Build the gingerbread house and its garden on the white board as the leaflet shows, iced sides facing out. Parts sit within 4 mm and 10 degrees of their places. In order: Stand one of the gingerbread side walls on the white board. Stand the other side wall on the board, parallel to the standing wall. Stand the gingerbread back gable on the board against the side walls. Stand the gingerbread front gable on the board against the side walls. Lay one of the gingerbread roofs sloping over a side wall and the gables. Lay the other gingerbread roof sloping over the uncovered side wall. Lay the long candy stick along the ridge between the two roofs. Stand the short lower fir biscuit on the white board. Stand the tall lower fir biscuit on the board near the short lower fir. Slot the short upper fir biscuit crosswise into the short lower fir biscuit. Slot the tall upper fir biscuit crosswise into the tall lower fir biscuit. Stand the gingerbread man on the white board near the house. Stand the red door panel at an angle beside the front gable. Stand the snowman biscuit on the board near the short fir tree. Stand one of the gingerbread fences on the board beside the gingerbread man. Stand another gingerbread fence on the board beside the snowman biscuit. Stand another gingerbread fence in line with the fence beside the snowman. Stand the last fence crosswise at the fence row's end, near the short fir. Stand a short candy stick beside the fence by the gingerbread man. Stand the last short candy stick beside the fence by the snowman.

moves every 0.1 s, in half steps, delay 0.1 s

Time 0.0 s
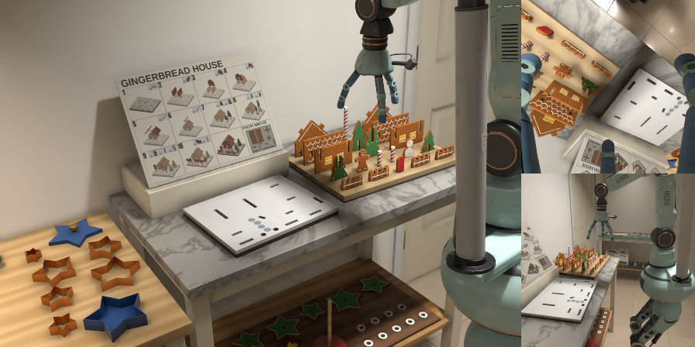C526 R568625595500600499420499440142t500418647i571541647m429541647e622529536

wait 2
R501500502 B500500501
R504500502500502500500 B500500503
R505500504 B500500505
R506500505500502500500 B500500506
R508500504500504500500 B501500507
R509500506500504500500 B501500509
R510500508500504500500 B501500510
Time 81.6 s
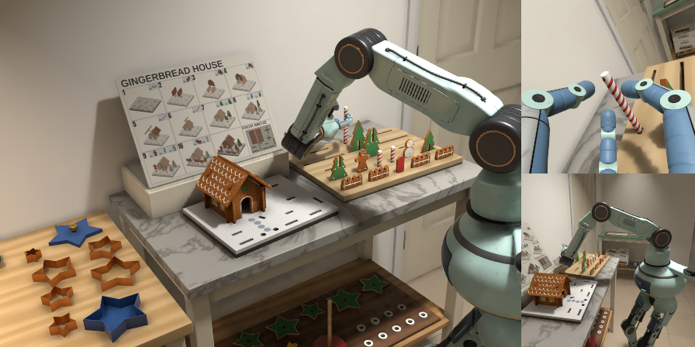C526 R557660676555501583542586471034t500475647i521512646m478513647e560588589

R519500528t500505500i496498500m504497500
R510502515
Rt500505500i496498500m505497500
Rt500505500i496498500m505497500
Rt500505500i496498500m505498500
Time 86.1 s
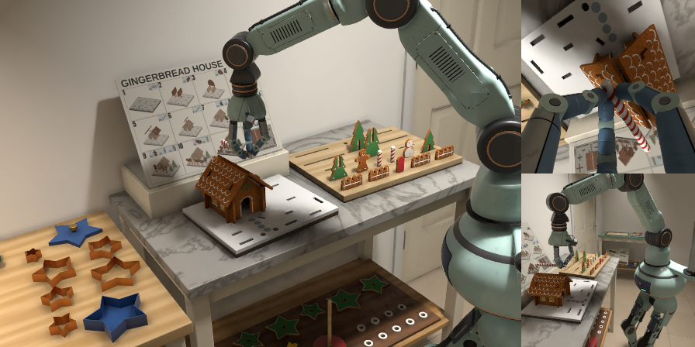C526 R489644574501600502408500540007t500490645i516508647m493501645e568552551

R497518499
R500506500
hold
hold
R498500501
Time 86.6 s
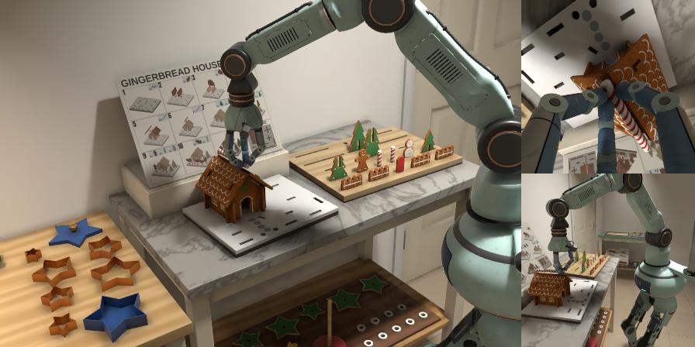C526 R487648572500600501409499541007t500490645i516508647m493501645e566554551

R498504501502498503500
R497508499505496504500
R499508498
R500510500
R499512503
R501510502
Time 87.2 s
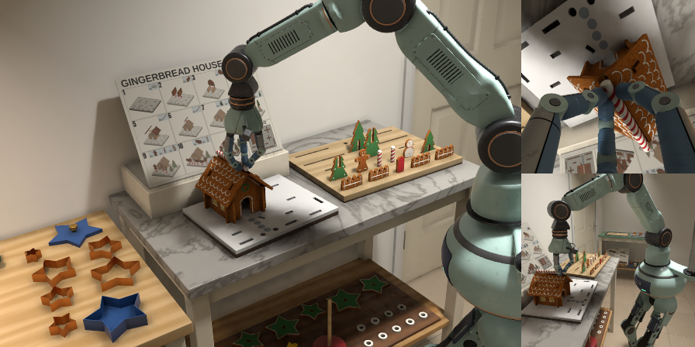C526 R487650572498600503408497539007t500490645i516508647m493501645e566553550

R500504500
R500500500
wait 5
Ri488494494
Rt500501499i491496495m505500497
Rt500493501i498500498m495505500
Rt500488502i504503499m488510501
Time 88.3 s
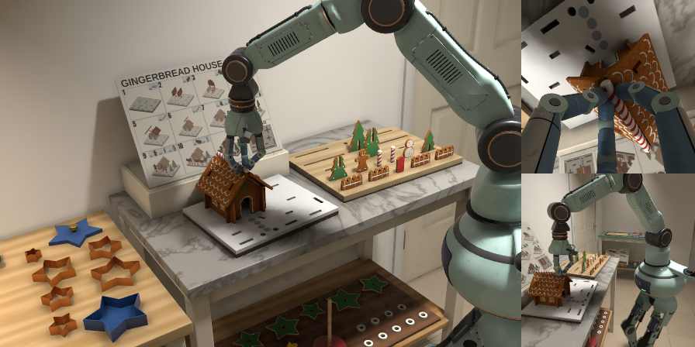C526 R487651572498600503408497539007t500490645i516508647m493501645e566554550

Rt500487502i504503500m487510502
Rt500491501i505503500m488509501
Rt500497501i503501501m495504501
Rt500499500m499501500
R499498498t500501500
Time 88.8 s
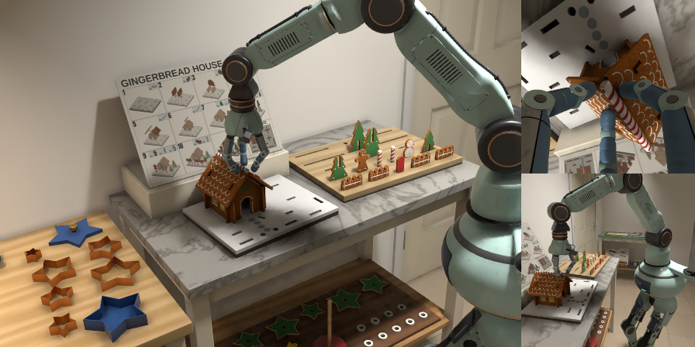C526 R487651572498600503408497539031t500476647i520512646m479512646e566554550

R499484498i499500500
R502466499
R509456503
R518458512t500501500i498499500
R543470531500506500500i499499500m501499500
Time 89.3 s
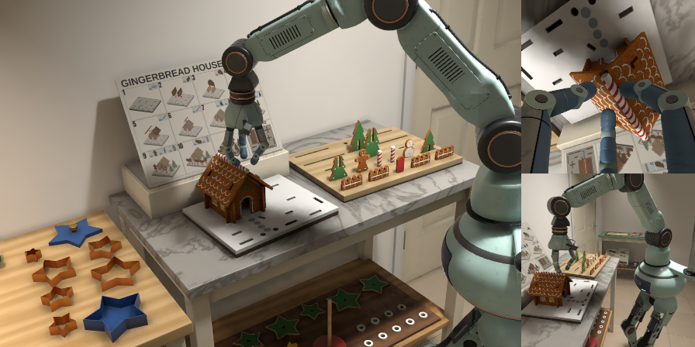C526 R488645572498600503408497539030t500477647i520512647m480512647e568552550

R568484550499514498500
R588500566498522497500
R598518576496530498500
R602530578496536498500
R602536575498538497500
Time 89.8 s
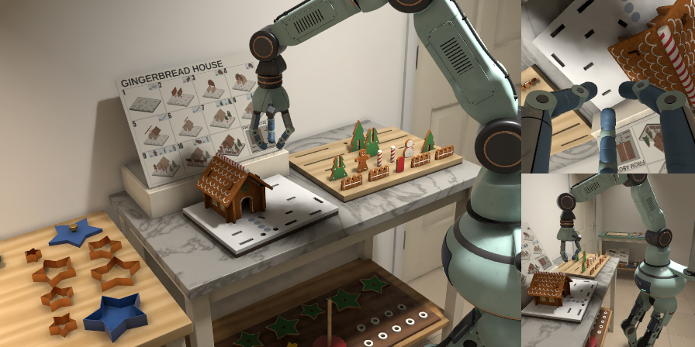C526 R506642587499600501415498553028t500478647i519511647m481511646e580544553

R600538575499536498500
R600542575499536498500
R600542575499536498500
R597542572499534498500
R586538562501526497500
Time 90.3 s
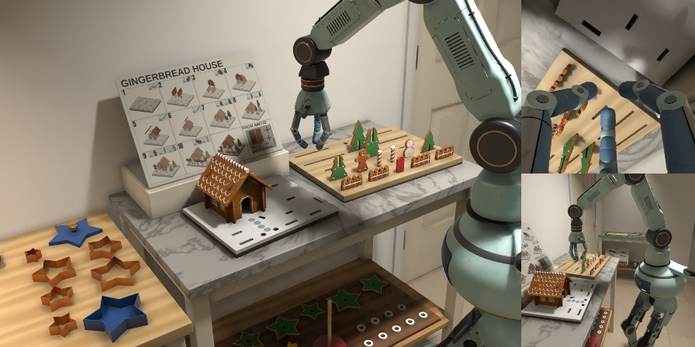C526 R534653608500600499439501579028t500478647i519511647m481511646e589542561

R568534550502516499500
R541532532
R520530515502502499500
R506520505
hold
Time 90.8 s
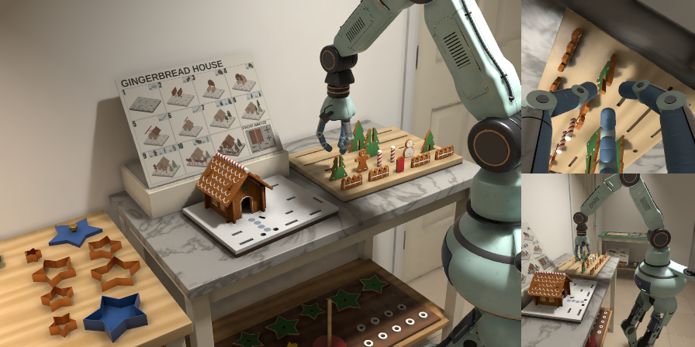C526 R549662620500600499450501587028t500478647i519511647m481511646e591544568

hold
hold
R500528500
R500554500500502500500
R500560500
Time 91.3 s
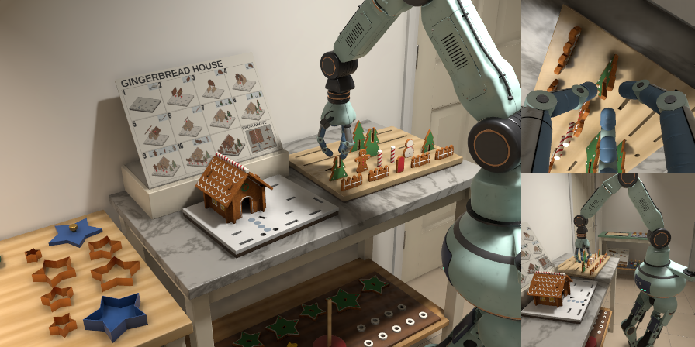C526 R549667620500600499450501587028t500478647i519511647m481511646e590545569

R500554500500500500500
R500544500
R500534500t500505500i495497500m504498500
R500518500
Rt500505500i495497500m504498500
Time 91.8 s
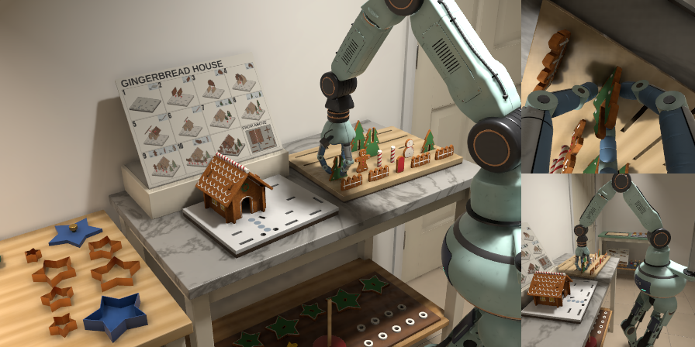C526 R549680620501600499451501587024t500480647i517510647m482510647e585551575

R500500500t500505500i495497500m504497500
Rt500505500i495497500m504497500
Rt500505500i495497500m504497500
Rt500501500i498499499m505497500
Rm505497500
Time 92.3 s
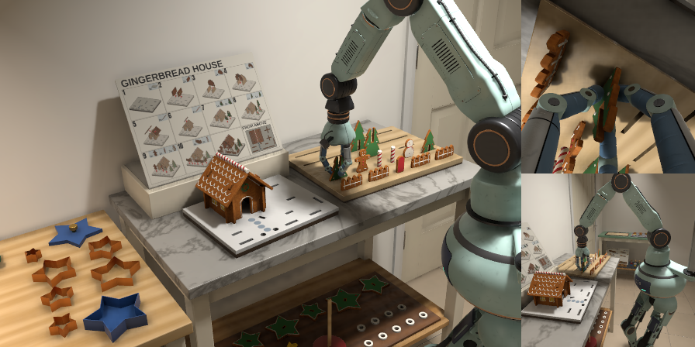C526 R549680620500600499451501587011t500486647i511507648m487507647e584551576

Rt500500499m506497499
Rm506496499
Rt500505498i496497498m504497497
Rt500510496i491495495m507495495
Rt500513494i487492493m511492492
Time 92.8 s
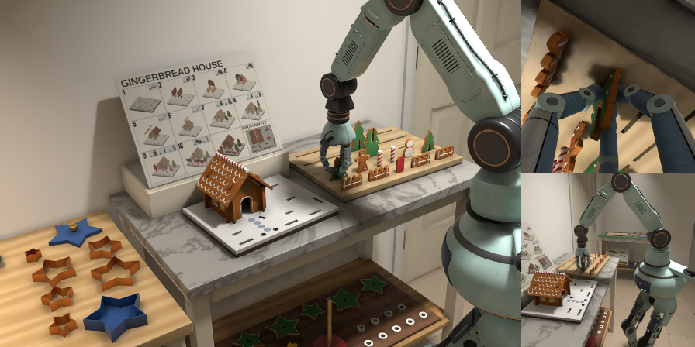C526 R549680620500600499451501587007t500486647i510506646m493505647e584551576

Rt500513494i489492493m511491492
R500498500t500512494i491492494
R500486500
R500470500t500511495m509490493
R499458498
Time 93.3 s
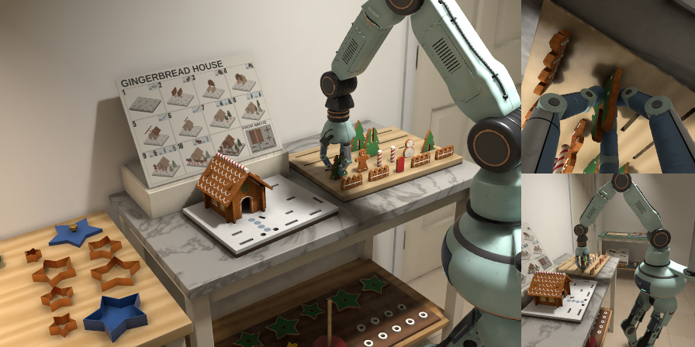C526 R549678620500600499451501587003t500487646i507505645m494505646e585550575

R494454495
R475456481497498499500t500512494i493492495
R451462461497496499500
R424482443496494498500
R403500428493490497500
